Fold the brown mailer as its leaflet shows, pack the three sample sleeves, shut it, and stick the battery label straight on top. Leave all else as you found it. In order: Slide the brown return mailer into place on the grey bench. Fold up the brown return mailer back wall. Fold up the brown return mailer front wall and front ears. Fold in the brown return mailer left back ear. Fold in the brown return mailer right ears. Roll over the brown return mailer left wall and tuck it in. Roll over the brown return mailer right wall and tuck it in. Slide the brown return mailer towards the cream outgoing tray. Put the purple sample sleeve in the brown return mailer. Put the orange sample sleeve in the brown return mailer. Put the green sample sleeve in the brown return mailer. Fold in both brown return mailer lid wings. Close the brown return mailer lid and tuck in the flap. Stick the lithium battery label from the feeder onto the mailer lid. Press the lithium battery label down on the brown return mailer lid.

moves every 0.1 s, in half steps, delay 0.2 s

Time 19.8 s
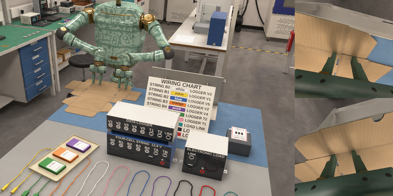C528 R418723721491595471596500472040e357642750 L467723707491595471596500472039e543658721

R484508529 L486506530
R484508529 L486506530
R483508528 L487506526
R488508519 L491506519
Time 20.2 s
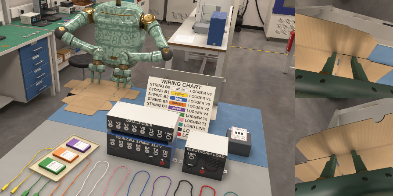C528 R415723726491596472596500472041e354642752 L465723712491595471596500472039e540661720

R493508510
hold
hold
R493508510 L495506506
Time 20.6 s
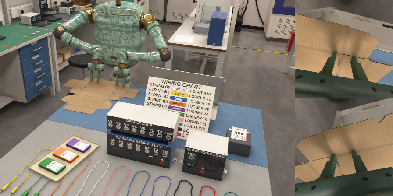C528 R414723729491596472596501473041e353642752 L463723715491595471596500472039e538661720

R488508516 L489506512
R484508520 L485506516
R480508522501502499500 L484508518
R481508523e483500512 L484508518
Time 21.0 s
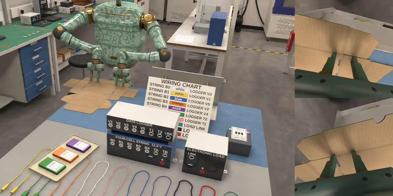C528 R412723731491595472596501473040e351642753 L461723716491595472596500472039e537662720

R481508523e485498510 L484506520501502499500
R481508523503502500500 L484506520
R480508522503504500500 L484506520
hold
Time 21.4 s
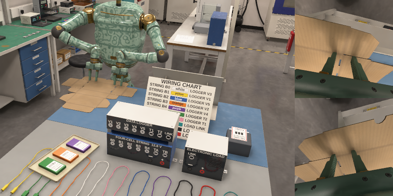C528 R409723734491595471596500472040e348641756 L458723720491595472596500471039e533664720

R495508509
R497508506 L499506501
hold
R497506506 L499504501
R496492504 L499490504503500500500
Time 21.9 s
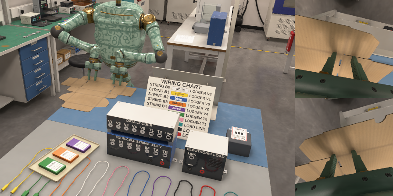C528 R408723736491595472596500471040e347641756 L457723721491596472596500471039e531665720

R493478502501498499494 L496474510507500498500
R475470485497486494500 L492472517514500494500
R455472472497472492493 L485480527521498492506
R441474464495466490500 L480490533528498490500
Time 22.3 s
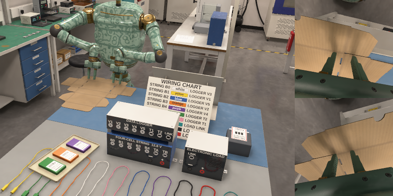C528 R404719734495596471597498477027e343638759 L456719724494598479596500471040e529663718

R441474461494464489493 L479496538534498490500
R442474463495464490500 L482498540534498490500
R442476463495464490494 L482498540532498492504
R442476463495464490500 L486504544529498492500
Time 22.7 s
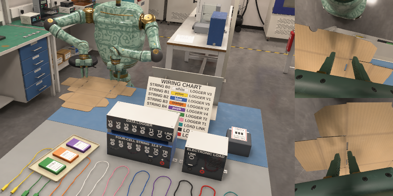C528 R393714727508595469600491500020e329631772 L452718731500600499596500472046e522661715

R442476463495464490494 L490512546524498492500
R442474463494462492500 L499522540
R441474461494462492493 L503528530507500498500
R445476460493464490500 L503526517503500500500
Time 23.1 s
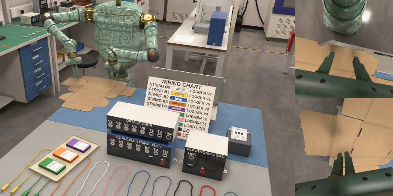C528 R380709719523593470595485527007e323624782 L449721740505599515596500473050e517663715

R450478459490466490500 L502518504
R460484463484470494500 L500512497
R469488463479472494500 L498514496
R479494464474474492500 L500516494
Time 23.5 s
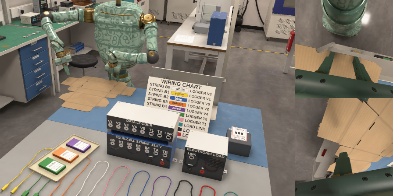C528 R369705711537588471585481550000e322625786 L450725742505598517596500473050e517666717

R483498462473476494500 L500514494
R484498464471476493500 L498508496
R486498465471476493500 L500504497
R484498464470478494500
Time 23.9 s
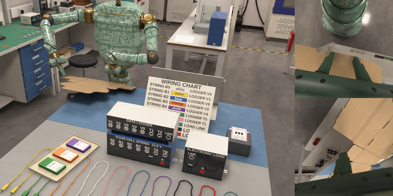C528 R365704703548580463573488568000e321632788 L450727741505598517596500473050e517667718

R486498462470478494500
R487500467470476494500
R492504471472474495500
R496510477473474497500
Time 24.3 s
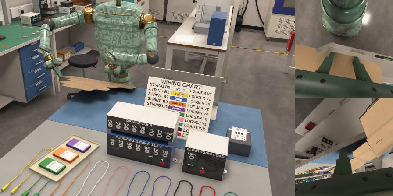C528 R362703696558569456559501581000e323640787 L450727741505598517596500473050e517667718

R502516483474474498500
R504520487476472502500e526546483
R502522489476472505500e530550482
R504524490475472504500e535546477
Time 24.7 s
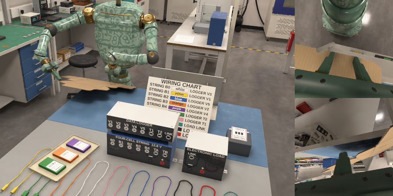C528 R362707692568560457542516589000e328649783 L450727741505598517596500473050e517667718

R504522490477474504500e536538473
R504514493487484502500
hold
hold
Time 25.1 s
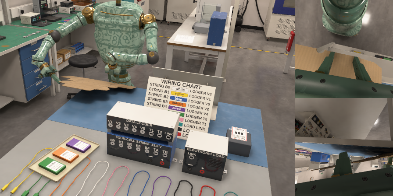C528 R363711690574555462525530592000e335657778 L450727741505598517596500473050e517667718

hold
R521512492496500502500
R542524484493500502500e521530492
R556520481
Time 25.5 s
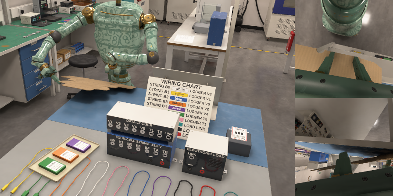C528 R364712690574555461525531592000e336658778 L450727741505598517596500473050e517667718

R560510482
R562502484
R557500485
R550498487
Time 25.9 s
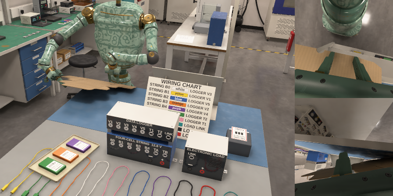C528 R377715686574555460525533591000e340662776 L450727741505598517596500473050e517667718

R545500490501500499500 L500498500
R530506497511500497500 L500490503
R514512505522500494500 L499478507
R505514507529500492500 L496472504496500502500
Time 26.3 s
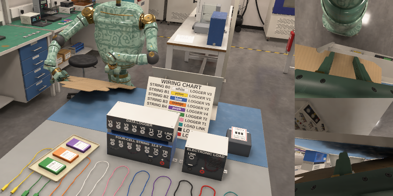C528 R386716684574555462525530592000e343663773 L450727741505598517596500473050e517667718

R505514510529500492500 L491470497493500502509
R506514508529500492500 L485470478485500505500
R505514507528500493500 L477474460475500507509
R503508506517500497500 L470478450468500508500
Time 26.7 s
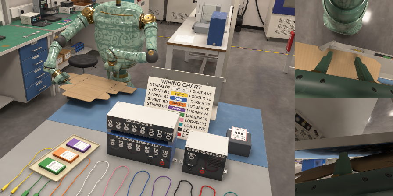C528 R387720685578557475527505596000e348662767 L447720739502600508596500474068e516663715

L468480449466500510510e481494496
L469486454465500511500
L467492459464500510511
L465498465464500510500
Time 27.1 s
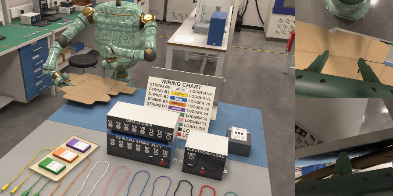C528 R387720686579558478527500596000e350662765 L441717729496599487596500473078e512661714

L463500469464500510512
L466500472464500510500
L465502473464500513508
L468506476465500511500
